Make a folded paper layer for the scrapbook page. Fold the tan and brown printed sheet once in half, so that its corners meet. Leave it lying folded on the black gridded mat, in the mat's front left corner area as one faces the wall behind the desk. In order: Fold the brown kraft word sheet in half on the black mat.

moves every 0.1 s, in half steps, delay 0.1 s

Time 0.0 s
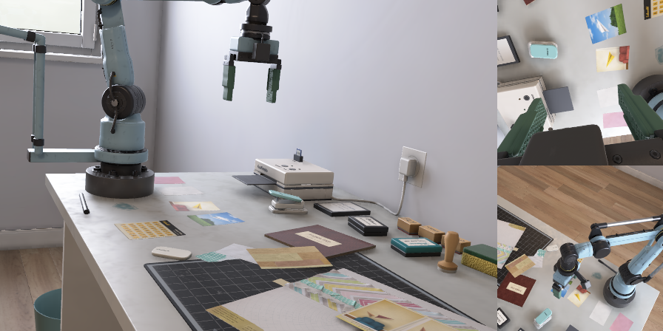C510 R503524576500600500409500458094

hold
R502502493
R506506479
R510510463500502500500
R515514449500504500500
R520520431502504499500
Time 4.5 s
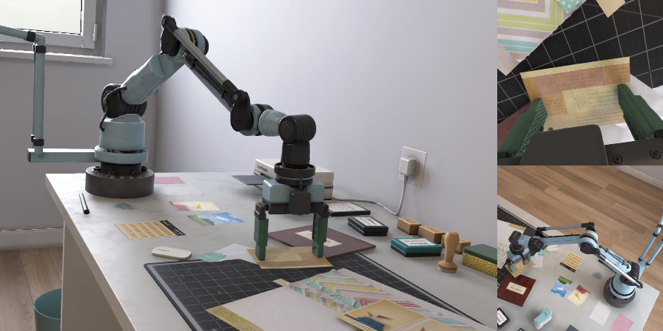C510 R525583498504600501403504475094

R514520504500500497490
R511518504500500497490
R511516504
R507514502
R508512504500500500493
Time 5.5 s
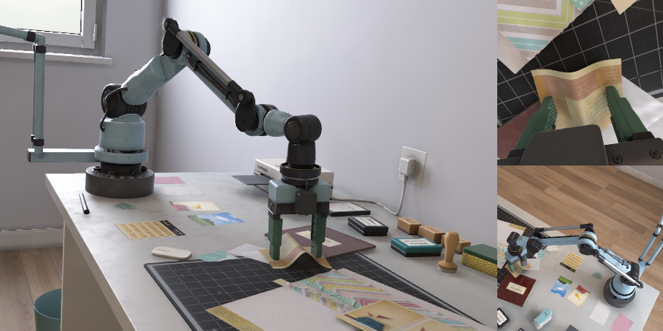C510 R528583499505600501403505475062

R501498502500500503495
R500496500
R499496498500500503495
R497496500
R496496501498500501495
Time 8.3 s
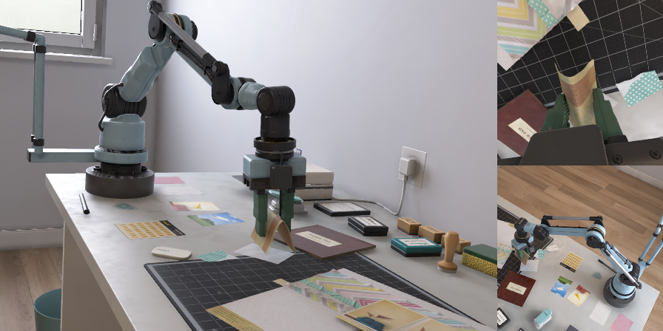C510 R516571492510599504405511472033

R468486459513492466500
R468488459513492466500
R470490458513490466500
R470494458511490467500
R468498456511492467500
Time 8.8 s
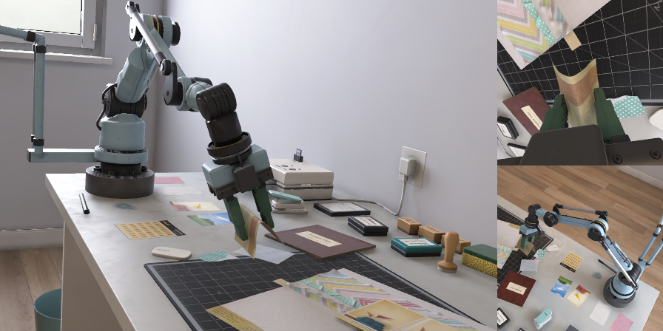C510 R508568482538591516415541468036

R468506459513492466500
R471512462511492467500
R474520469509494474500
R481526477507496481500
R487530485
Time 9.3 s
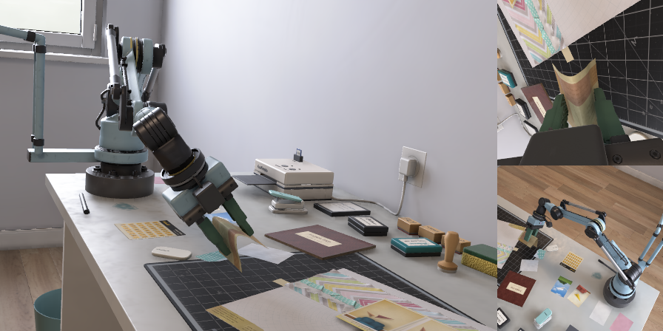C510 R501571473559576527430564468036

R493530488502498496500
R498526494
R497522497
R499516498
R499512498
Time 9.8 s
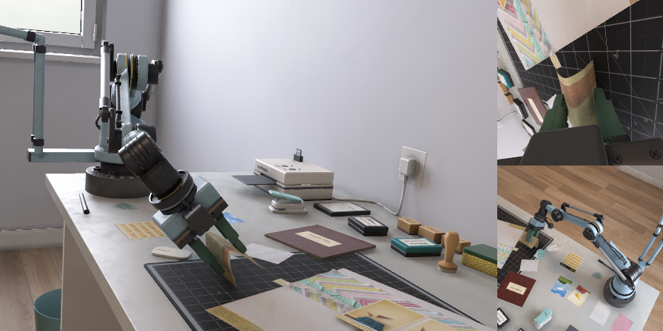C510 R500577471561574529433567468036

R500506500
hold
hold
R499502498500500500490
R495506497500500500490
R492508496500500500490
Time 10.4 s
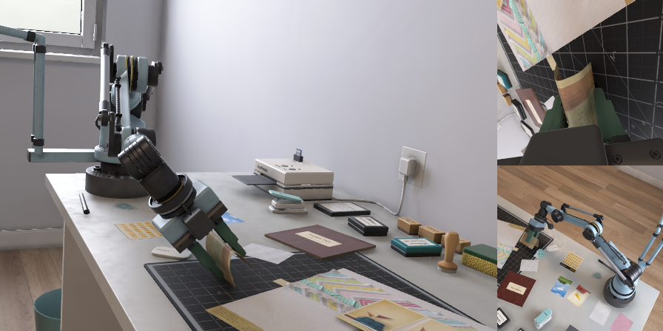C510 R500578471561574529433567468036

R491510495
R492510496500500500490
R492508496500500500490
R493506498500500500490
R496504498500500500492
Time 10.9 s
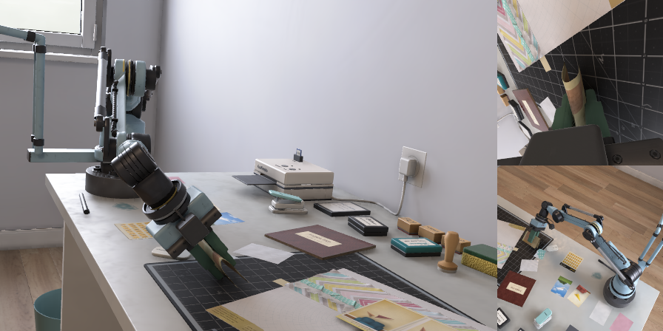C510 R498580470561574529433567468016

R499502498500500500495
R500500500
hold
hold
R504496502498500501507
R505494503498500501514
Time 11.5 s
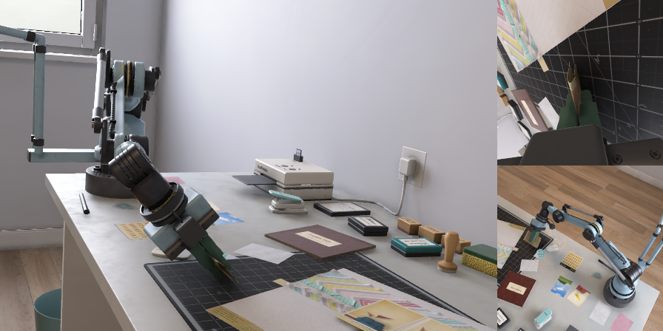C510 R497581470561574529433567468006

R505492503
R503488500500500500518
R495482497
R486476493500500500503
R475466489
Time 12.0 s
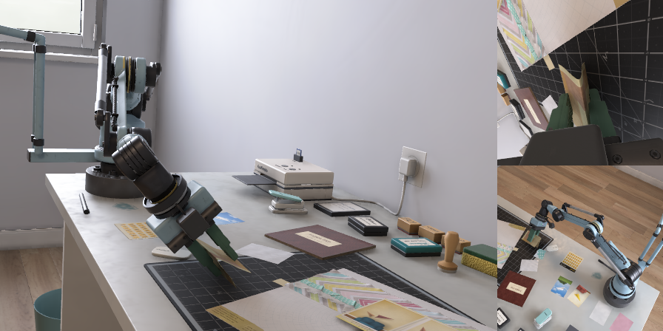C510 R497578470561574528433567468027

R473458486501500502508
R474458488498500510500
R481464490490500522508
R491474495479500544500
R496486495470500561508
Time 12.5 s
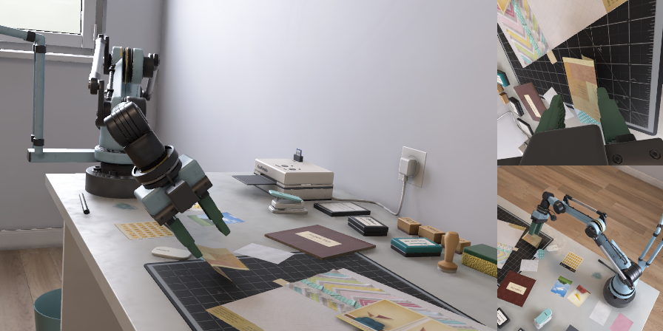C510 R491569467553581525427558465043

R506510501467500569500
R510530502469500565503
R511534504475500552500
R507526502483500535500
R503514500490500519500
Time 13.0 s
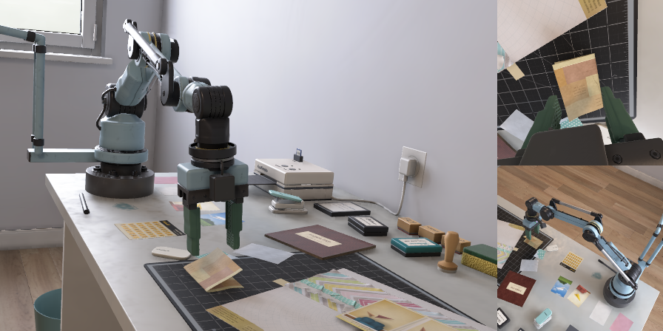C510 R493572467505600503410506458054

hold
hold
hold
R493506501502496499500
R489512499500494500500
R492520499500494500500
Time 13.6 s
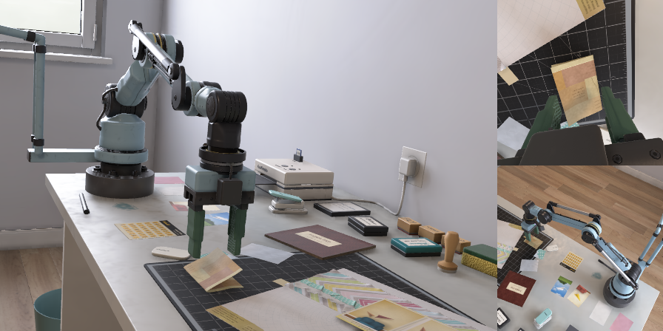C510 R493574467500600500410500457054

R497528500
R501534502
R501534502
R504530502
R503524500
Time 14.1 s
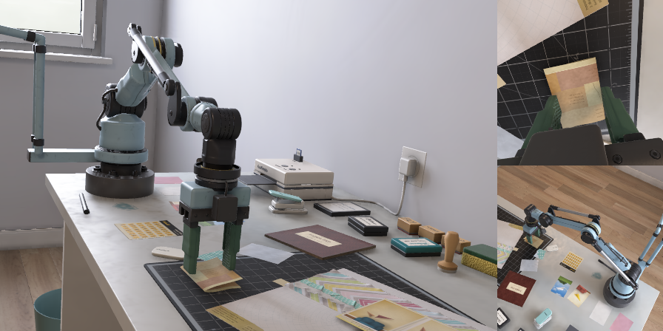C510 R492581467500600500411500454054

R501516502
R500512500500500500490
R499512498500500500490
R496514498
R492516496
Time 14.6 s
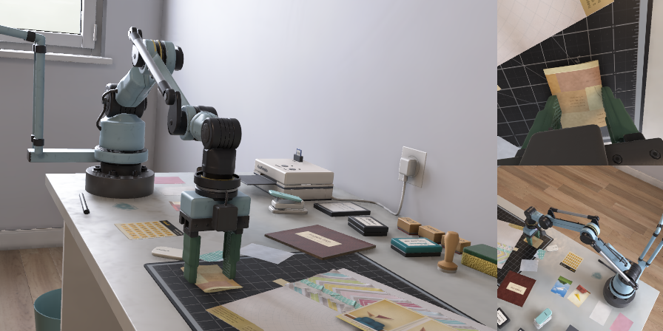C510 R492584467500600500411500454054

R492516496500500500490
R492516496
R495516497500500500497
R495514497
R496512498500500500504
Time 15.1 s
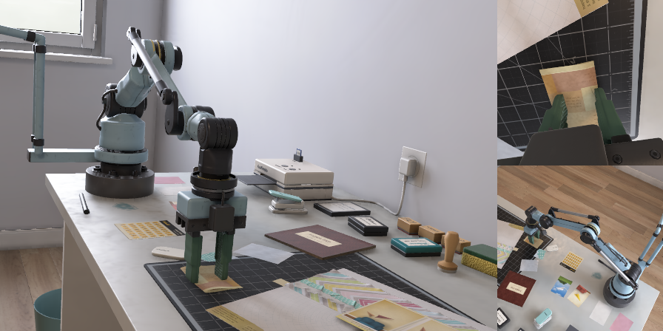C510 R491584467500600500411500454038

R496502498
R496492498500500500511
R499478498
R500466500500496500516
R500468500500472500500
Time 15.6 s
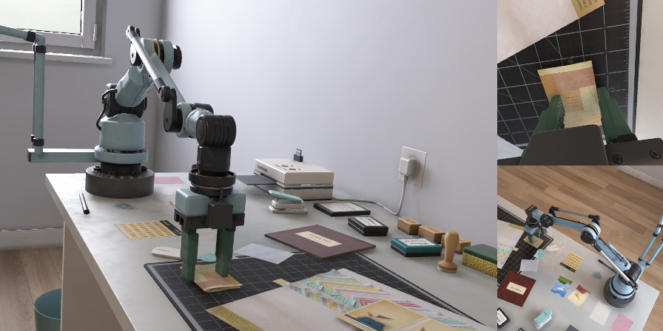C510 R490582467500600500411500454048

R500476500500442500505
R499482498500414500500
R496482498500396500506
R492484496498386501500
R491488495498386501505
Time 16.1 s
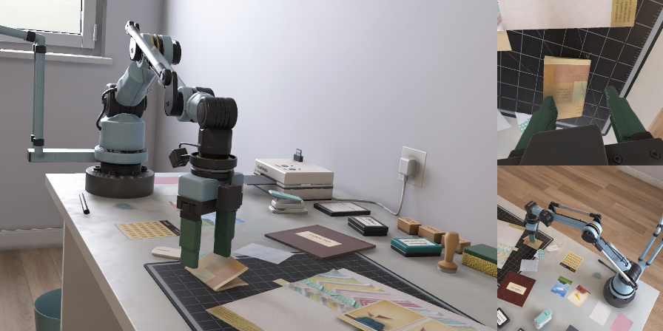C510 R490576466500600500446501416065

R489496493500388500500
R489502493500396500500
R492506496500416500500
R496506498500440500500
R500506500500468500500
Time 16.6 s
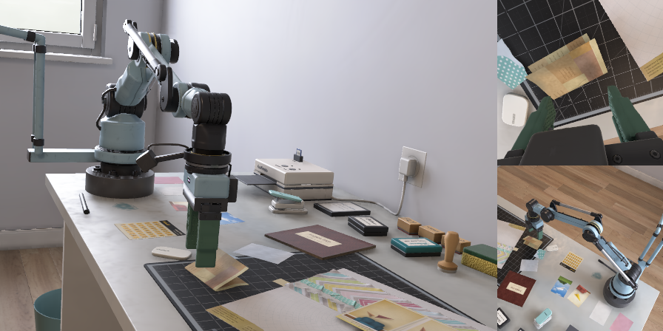C510 R488575465500600500532500405070

R500502500500488500503
hold
hold
hold
hold
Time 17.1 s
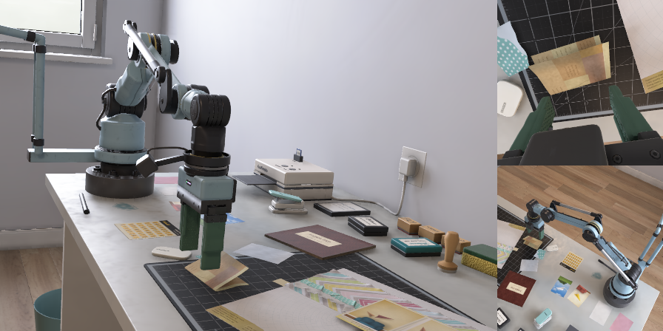C510 R488575465500600500545500411073

hold
R504518505500486500500
R509532508500476500500
R511538509500480500500
R509530508500490500500
R507524505
R504518502
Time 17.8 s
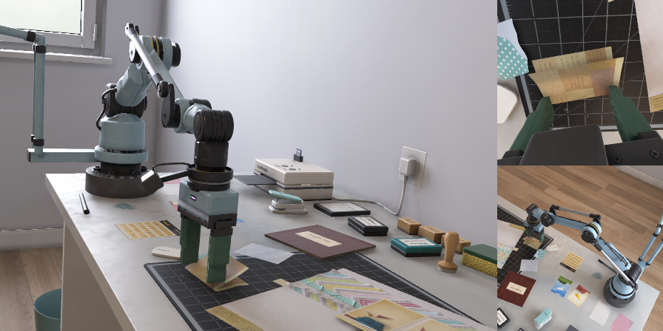C510 R489581467500600500556500417073

R503514500
R501510502500500500490
R501510502
R501512502500500500490
hold
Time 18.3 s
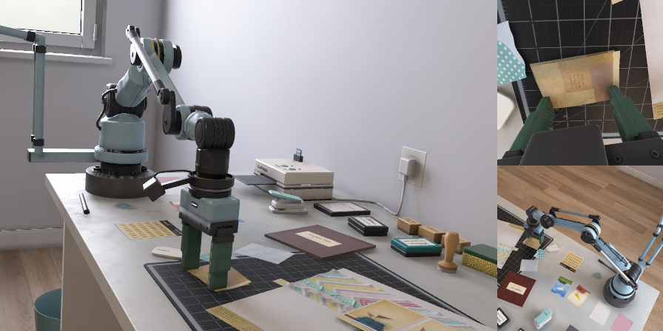C510 R490584467500600500556500417073

R501514502
R502516499500500500490
R502516499500500500490
R500516500500502500490
R500514500500502500490
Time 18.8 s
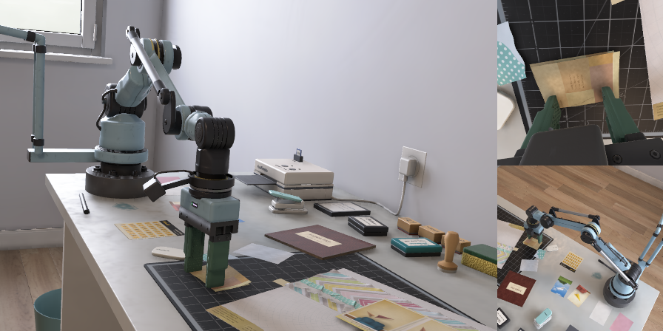C510 R490584467500600500556500417049

R500512500500500500490
R500510500500500500490
R500502500498500501490
R500492500498500501490
R500476500500500500490
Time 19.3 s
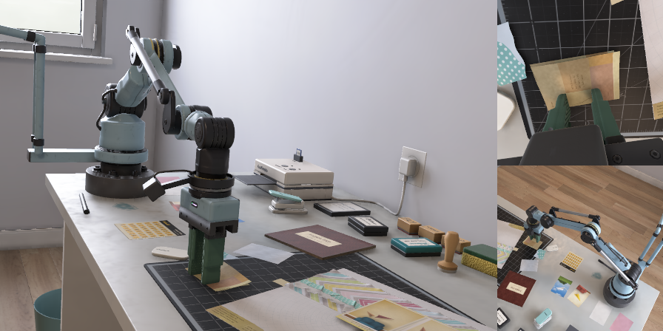C510 R490583467500600500556500417029

R500460500500500500507
R500454500
R500458500
R500474500
hold
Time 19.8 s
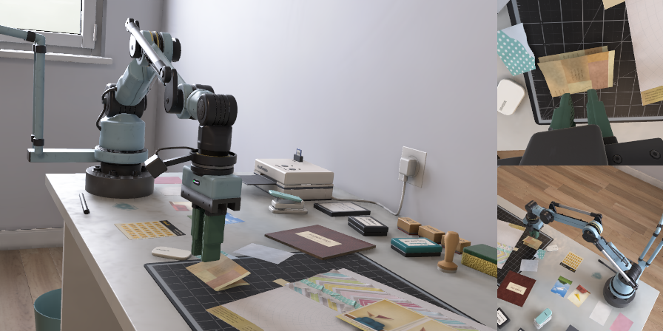C510 R490574467500600500556500417021

hold
hold
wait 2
R504500502500530500503
R507500505500560500507
R511500507500586500500
